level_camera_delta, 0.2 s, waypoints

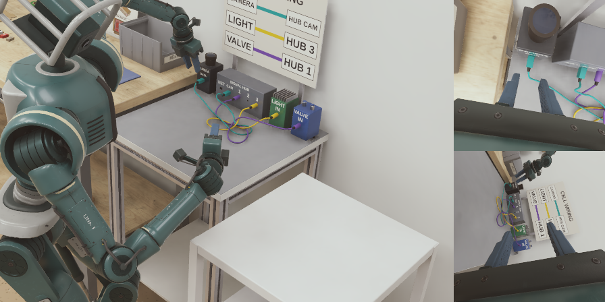R 20 932 1590, 7 0 100, 1 -100 0, 60. L -63 984 2169, 25 94 25, 72 -1 -69, 34. Base. Camera 1100, 3 52 85, 100 -6 0

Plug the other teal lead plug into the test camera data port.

R500500500500500500500 L471458470500500501512 B500500500
